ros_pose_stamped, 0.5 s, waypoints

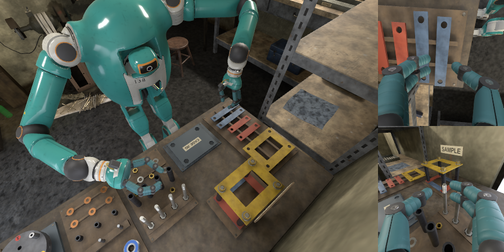R 557 -217 171, 66 73 -19, 74 -67 -1, 30, tips 0 -24 146, 12 23 147, -12 23 147. L 413 239 79, 4 -14 -99, -100 0 -4, 36, tips 0 27 146, 12 -26 147, -12 -26 147. Base. Camera 794 -251 705, -49 34 -80, 62 79 -5
right_pose: {position: {x: 0.5566, y: -0.2169, z: 0.1707}, orientation: {x: -0.706, y: -0.311, z: -0.580, w: 0.260}}
right_gripper: {position: 0.0298}
right_thumb: {thumb_x: 0.0000, thumb_y: -0.0239, thumb_z: 0.1457}
right_index: {index_x: 0.0115, index_y: 0.0226, index_z: 0.1469}
right_middle: {middle_x: -0.0115, middle_y: 0.0233, middle_z: 0.1470}
left_pose: {position: {x: 0.4131, y: 0.2393, z: 0.0790}, orientation: {x: 0.706, y: -0.705, z: 0.066, w: 0.036}}
left_gripper: {position: 0.0357}
left_thumb: {thumb_x: 0.0000, thumb_y: 0.0270, thumb_z: 0.1456}
left_index: {index_x: 0.0115, index_y: -0.0258, index_z: 0.1466}
left_middle: {middle_x: -0.0115, middle_y: -0.0258, middle_z: 0.1466}
base: {forward: 0.0000, left: 0.0000, turn_left: 0.000}

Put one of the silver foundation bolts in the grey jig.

right_pose: {position: {x: 0.5948, y: -0.3272, z: 0.1677}, orientation: {x: -0.746, y: -0.196, z: -0.615, w: 0.167}}
right_gripper: {position: 0.0295}
right_thumb: {thumb_x: 0.0000, thumb_y: -0.0241, thumb_z: 0.1456}
right_index: {index_x: 0.0115, index_y: 0.0227, index_z: 0.1468}
right_middle: {middle_x: -0.0115, middle_y: 0.0234, middle_z: 0.1470}
left_pose: {position: {x: 0.4131, y: 0.2393, z: 0.0788}, orientation: {x: 0.706, y: -0.705, z: 0.066, w: 0.036}}
left_gripper: {position: 0.0356}
left_thumb: {thumb_x: 0.0000, thumb_y: 0.0267, thumb_z: 0.1447}
left_index: {index_x: 0.0115, index_y: -0.0261, index_z: 0.1469}
left_middle: {middle_x: -0.0115, middle_y: -0.0261, middle_z: 0.1469}
